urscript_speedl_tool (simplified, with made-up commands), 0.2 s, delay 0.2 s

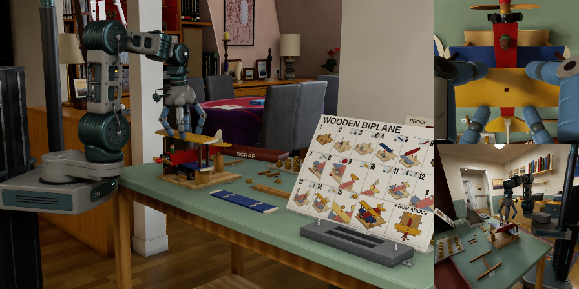R -111 290 1679, 10 99 8, 7 -8 99, 72, tips 0 -45 158, 46 0 157, 0 45 157, -46 0 158. Base. Camera 470, 0 20 98, 100 0 0

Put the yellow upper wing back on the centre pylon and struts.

speedl(in_tool([0.007, -0.006, 0.026, 0.00, 0.00, 0.00]), a=5)
rq_move(165)
set_thumb([0.000, 0.000, 0.000])
set_index([0.000, 0.000, 0.000])
set_middle([0.000, 0.000, 0.000])
set_ring([0.000, 0.000, 0.000])
set_base([0.000, 0.000, 0.00])
